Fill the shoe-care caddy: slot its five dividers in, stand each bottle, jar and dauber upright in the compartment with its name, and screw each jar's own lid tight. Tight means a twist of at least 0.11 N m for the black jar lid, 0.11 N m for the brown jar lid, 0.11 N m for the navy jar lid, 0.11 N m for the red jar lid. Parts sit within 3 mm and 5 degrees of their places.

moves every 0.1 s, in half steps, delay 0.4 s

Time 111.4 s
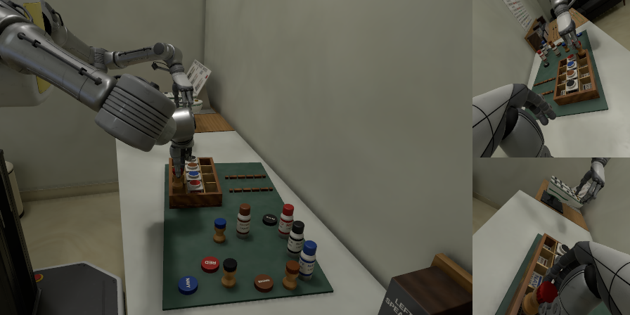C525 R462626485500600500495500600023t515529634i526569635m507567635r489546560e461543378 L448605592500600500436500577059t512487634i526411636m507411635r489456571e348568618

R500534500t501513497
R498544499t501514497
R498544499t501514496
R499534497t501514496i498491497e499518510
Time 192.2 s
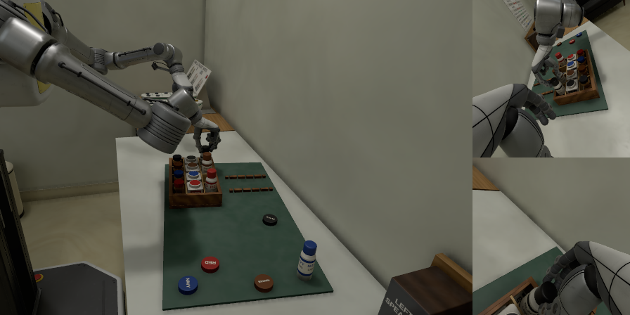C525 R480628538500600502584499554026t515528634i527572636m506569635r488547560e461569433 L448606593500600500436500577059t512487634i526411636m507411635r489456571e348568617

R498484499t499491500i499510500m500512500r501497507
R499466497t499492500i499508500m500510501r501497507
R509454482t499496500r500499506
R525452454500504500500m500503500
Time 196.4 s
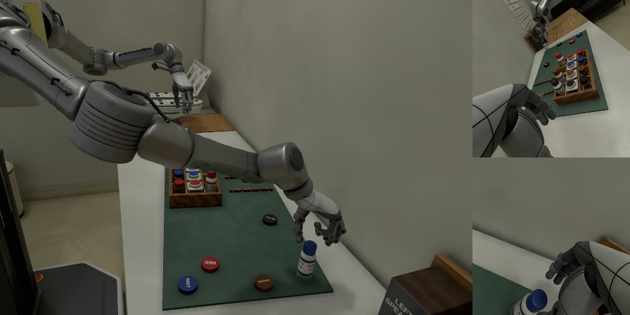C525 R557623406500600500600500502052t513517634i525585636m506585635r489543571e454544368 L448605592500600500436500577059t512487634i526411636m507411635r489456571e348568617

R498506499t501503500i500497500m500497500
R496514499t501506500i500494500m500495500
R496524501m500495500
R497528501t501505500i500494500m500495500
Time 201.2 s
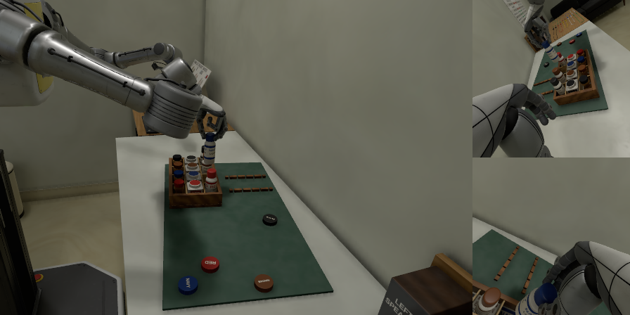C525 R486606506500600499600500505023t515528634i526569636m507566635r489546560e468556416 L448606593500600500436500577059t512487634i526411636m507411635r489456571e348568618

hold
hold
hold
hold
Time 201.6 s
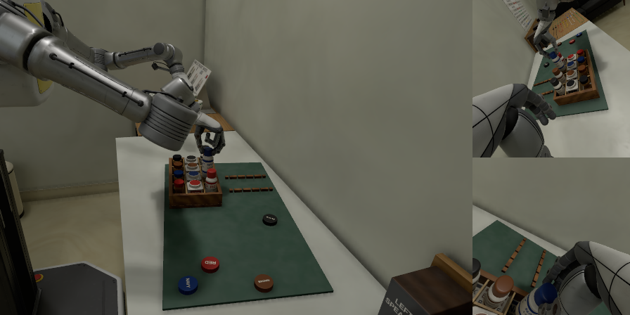C525 R485616506500600500600500505023t515528634i526569636m507566635r489546560e466560416 L448605593500600500436500577059t512487634i526411636m507411635r489456571e348568617

hold
R499496496
hold
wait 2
R501502496504500499500
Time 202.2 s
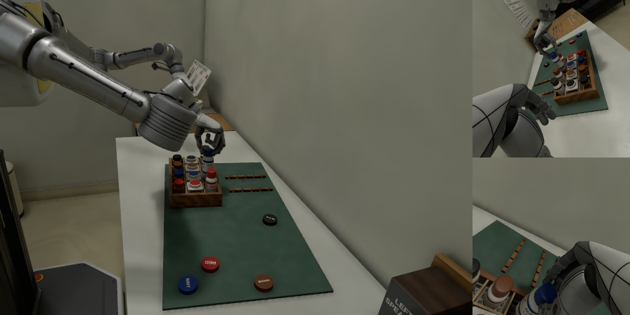C525 R485616506500600500600500505023t515528634i526569636m507566635r489546560e466559416 L448606593500600500436500577059t512487634i526411636m507411635r489456571e348568617

R505508493507500498500
R505520493
R501532496
R499542497
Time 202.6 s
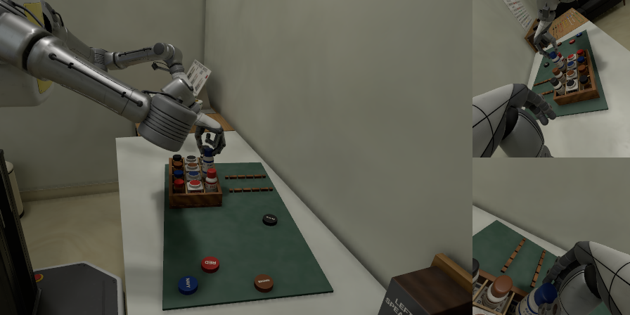C525 R486616506500600501600500505023t515528634i526569636m507566635r489546560e466560415 L448606593500600500436500577059t512487634i526411636m507411635r489456571e348568617

R499544497
R499534497e495512502
R499522497
R499508497
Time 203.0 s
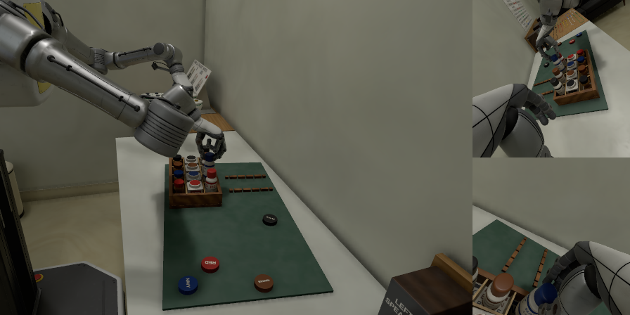C525 R486622506500600503600499505023t515528634i526569636m507566635r489546560e464563414 L448605593500600500436500577059t512487634i526411636m507411635r489456571e348568617

hold
hold
hold
R499502497t501508498i500496499m500497499
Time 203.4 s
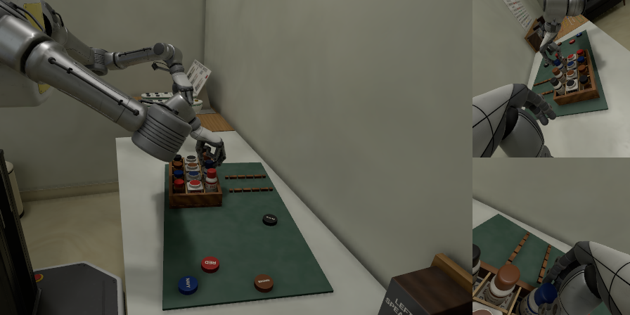C525 R487628506501600503600499505023t515528634i526569636m507566635r489546560e463565414 L448605593500600500436500577059t512487634i526411636m507411635r489456571e348568618

R499504497t500499500i500499500m500499500
Ri500501500m500501500
hold
Rt500500499i500501500m500502500
R499498497t500499500i500501500
R499496497t499495500i499505500m500506500r500500501
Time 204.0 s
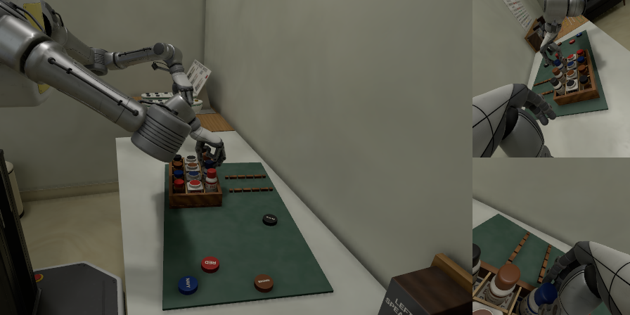C525 R486628506501600503600499505026t515526634i526570636m507567635r489546560e463566414 L448605593500600500436500577059t512487634i526411636m507411635r489456571e348568618

R499490497t499493500i499510499m500511500r500498505
R499472497t499491500i500511499m500513500r500499506
R501456492t498491500i500511500m500513500r500499506
R513450462498498499500t498490500i500510500m500511500r500499506e512466466
R528456427496498501500t498490500i500510500m500510500e510456438
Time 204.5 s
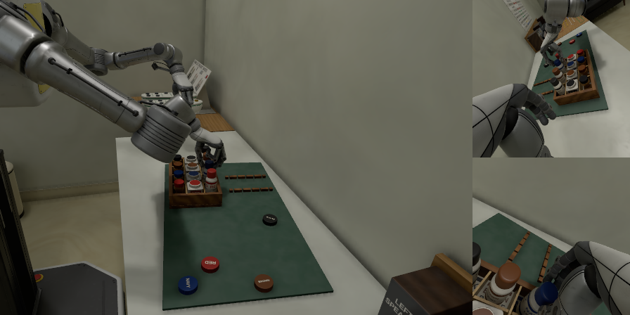C525 R486628506500600503600499505030t514525634i526572636m507570635r489546560e463566414 L448606593500600500436500577059t512487634i526411636m507411635r489456571e348568618

R537472401494498500500t499494500r500499503e504454418
R540488393492498499500t500498500e496460416
R541496391489498500500t500501500e491462418
R541498391487496500500e487462423
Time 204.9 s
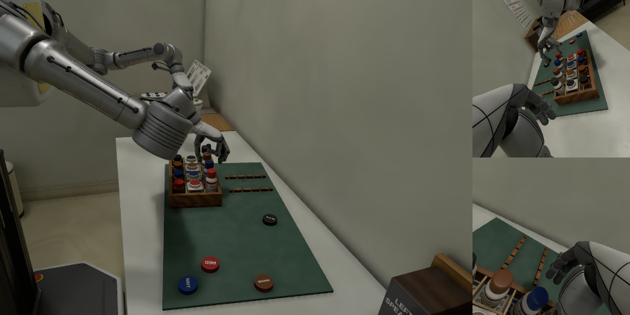C525 R488620501501600502600499506060t512511634i526588635m507588635r489544569e465559407 L448606593500600500436500577059t512487634i526411636m507411635r489456571e348568617

R541498391485496499500e485460429
R541498391484496498500e485458435
R543498392482496498500
R543500392482496498500
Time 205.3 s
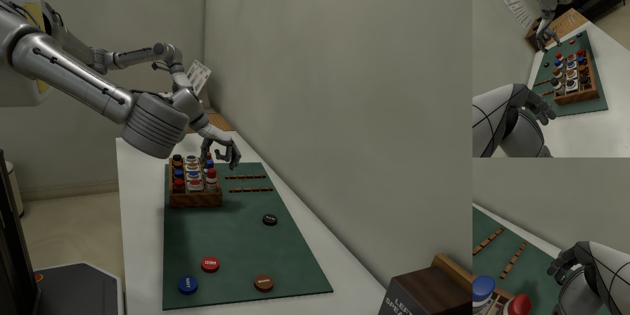C525 R497617479501600495600499508069t512508634i526593635m507593635r489543571e463551389 L448605592500600500436500577059t512487634i526411636m507411635r489456571e348568617

R540500393482496498500
R540500393482494498500e480466455
R540500393482494498500e481466459
R540502393482496498500e481468464
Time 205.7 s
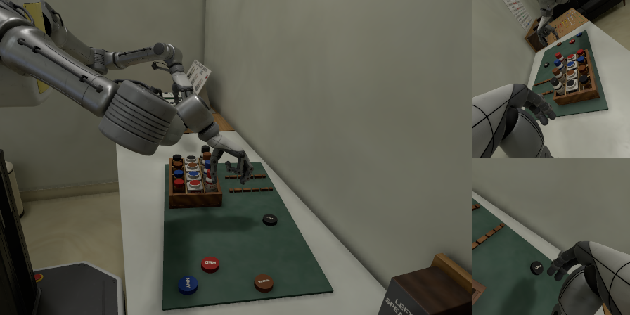C525 R506618456503599484599499511068t512508634i526593635m507593635r489543571e459543376 L448605592500600500436500577059t512487634i526411636m507411635r489456571e348568617

R540508393484496498500e480478467
R540514395486496497500e479482469
R540520395488498498500
R539528397491498497500
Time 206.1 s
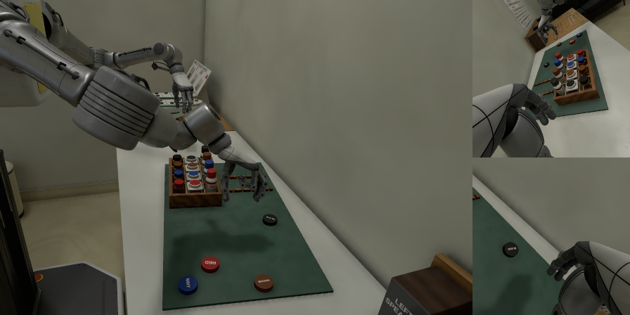C525 R515618434505596471599500515068t512508634i526593635m507593635r489543571e455536366 L448605592500600500436500577059t512487634i526411636m507411635r489456571e348568617

R533544408492498497500
R528558423494498498500
R517556451
R506546477
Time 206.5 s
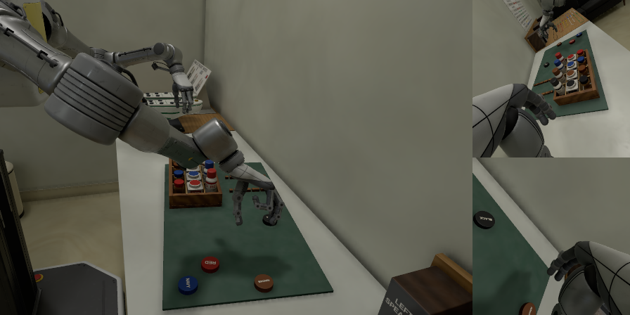C525 R524621412506592462599501517068t512509634i526593635m507593635r489543571e450533360 L448605592500600500436500577059t512487634i526411636m507411635r489456571e348568617

R499526496499500497500
hold
hold
Re508494507
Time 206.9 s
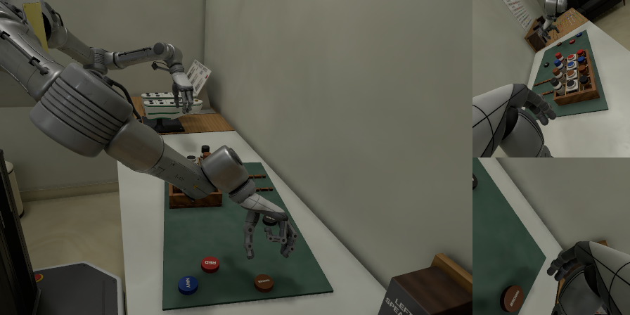C525 R529632398507591459598501518068t512509634i526593635m507593635r489543571e448539359 L448605592500600500436500577059t512487634i526411636m507411635r489456571e348568617

hold
R498498499
hold
Rt500498500i499503501m499495499
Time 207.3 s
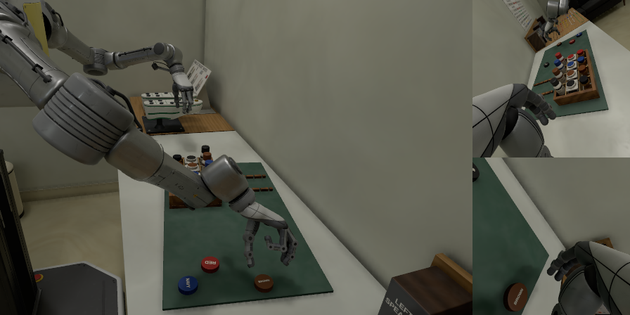C525 R529635397508591458598500518068t512509634i526593635m507593635r489543571e449539360 L448605592500600500436500577059t512487634i526411636m507411635r489456571e348568617

Rt499493501i496509501m498477489
Rt498486500i494514500m499462470
Rt497485499i493512499m500464457
Rt498489498i494509498m504480460
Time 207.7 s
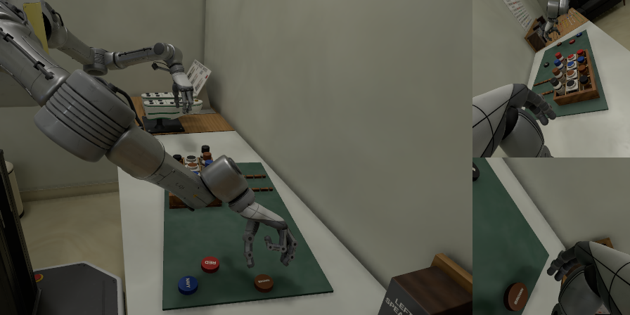C525 R529635397508591458598500518068t512508634i526594635m507592635r489543571e449539360 L448605592500600500436500577059t512487634i526411636m507411635r489456571e348568617

Rm501494481
Rm500498492
Ri500501500m500500496
Rm500500496
